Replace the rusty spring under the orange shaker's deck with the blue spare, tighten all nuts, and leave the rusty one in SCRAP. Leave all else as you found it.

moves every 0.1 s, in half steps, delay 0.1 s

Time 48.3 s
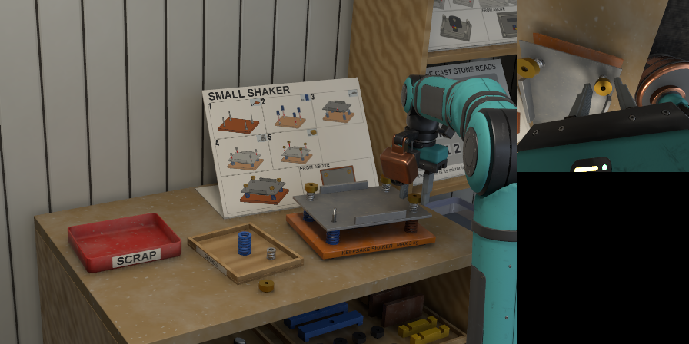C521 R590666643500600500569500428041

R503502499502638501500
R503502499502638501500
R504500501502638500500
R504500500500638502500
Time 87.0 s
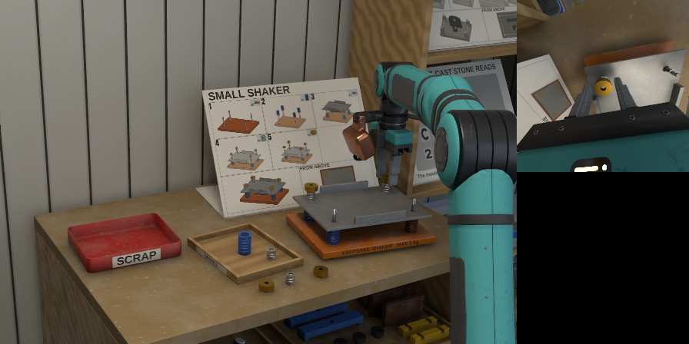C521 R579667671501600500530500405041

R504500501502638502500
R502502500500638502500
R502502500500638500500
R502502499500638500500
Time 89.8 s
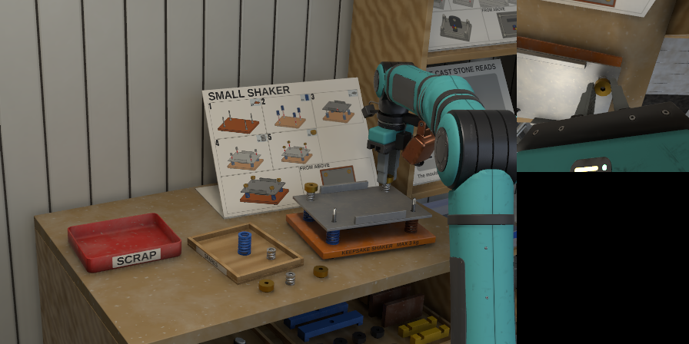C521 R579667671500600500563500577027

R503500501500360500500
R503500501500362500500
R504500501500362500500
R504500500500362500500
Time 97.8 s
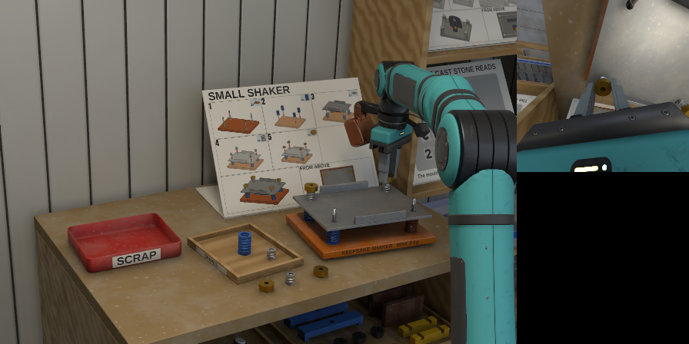C521 R579666671500600500447500415029

R501500502500362500500
R501500502500362500500
R502500502500362502500
R502500500500362502500
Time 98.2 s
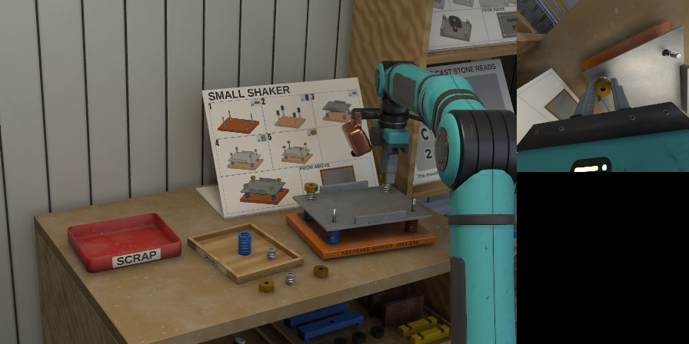C521 R579666671500600500525500403029

R502500501500362500500
R502500501500362500500
R501500501500364500500
R503500501500398500500
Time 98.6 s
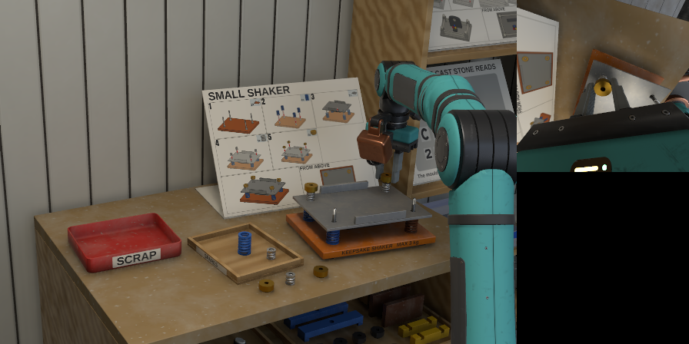C521 R579666671500600500587500452029

R502500499500442500500
hold
R502500500
hold
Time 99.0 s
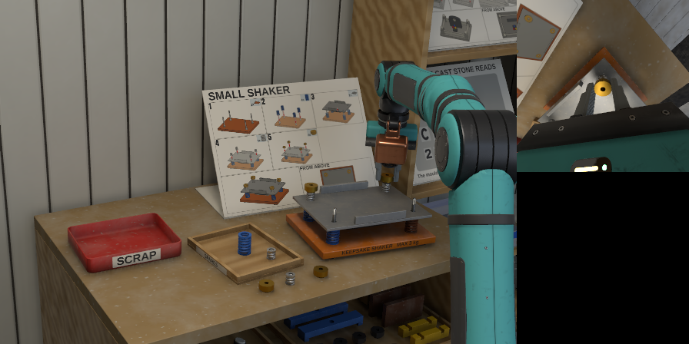C521 R579666671500600500599500485029

R502500500500502500512
R502500500500536500500
R502500500500580500500
R504502499500620500500
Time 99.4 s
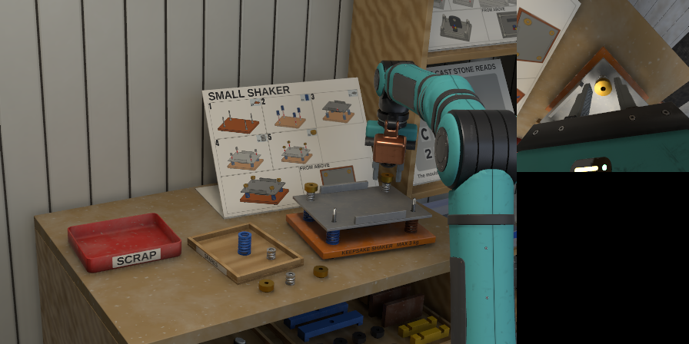C521 R579666671500600500597500476041

R504502501500634500500
R503502501500638500500
R503500500501638502500
R503500500502638501500
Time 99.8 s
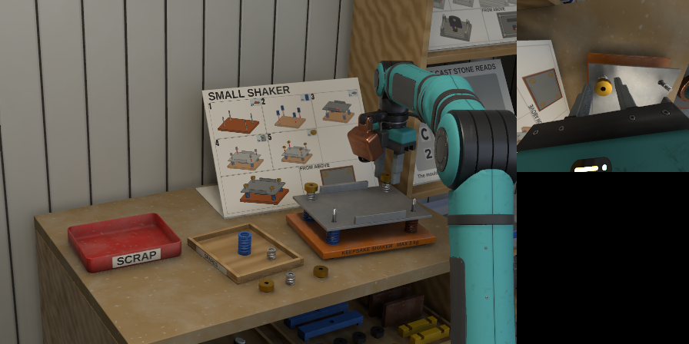C521 R579666671501600500552500415041

R503500499502638501500
R502500500500638502500
R502502500500638502500
R504502499500638502500
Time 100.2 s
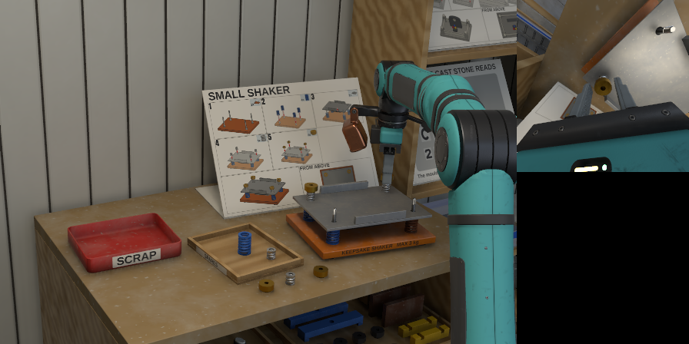C521 R579666671500600500474500403041

R504502499500638500500
R503500501500638500500
R503500500500638500500
R502500501500638500500
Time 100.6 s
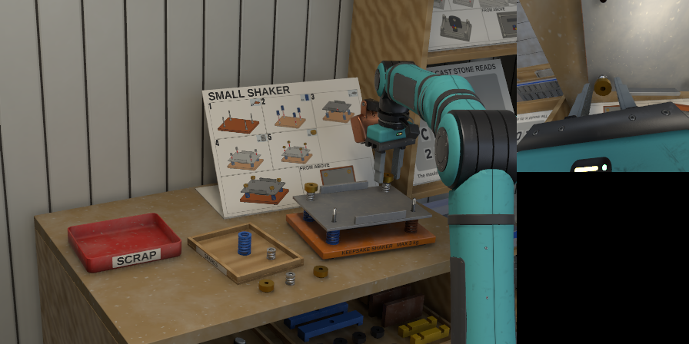C521 R579666671500600500412500453041

R503500499500640500500
R502500500500640500500
R504502500500638500500
R504502499500638500500
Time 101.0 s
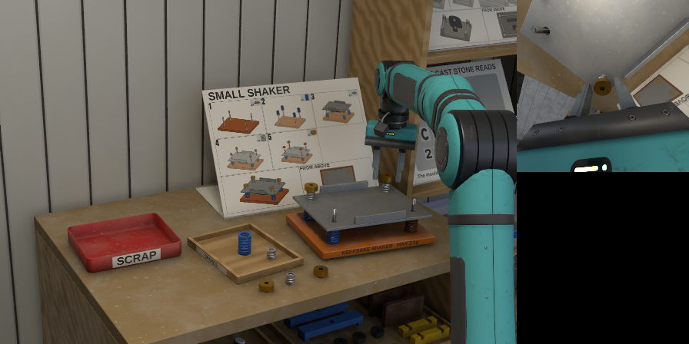C521 R579666671500600500405500532041

R502502499500638500500
R503500500500638500500
R501500501500638500500
R504500500500638500500
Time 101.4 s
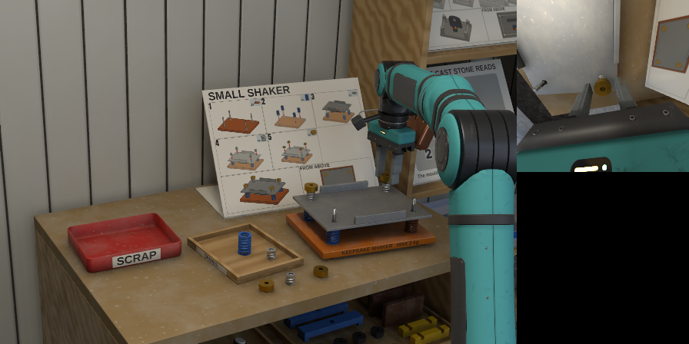C521 R579666671500600500458500591041

R503500499500638500500
R502500500500638500500
R502500500498638500500
R502502501498638501500
